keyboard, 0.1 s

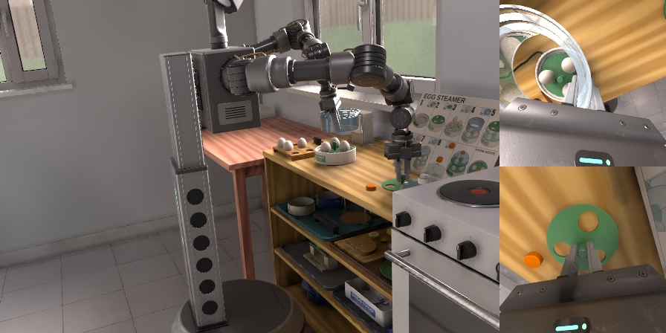R 467 529 1559, 0 100 0, 100 0 2, 16. L 310 398 1865, 22 98 1, -33 8 -94, 16. Base. Camera 557, -3 27 96, 100 9 0

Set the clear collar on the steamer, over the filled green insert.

R> x4 L> a3 f8 s1 q2 x5
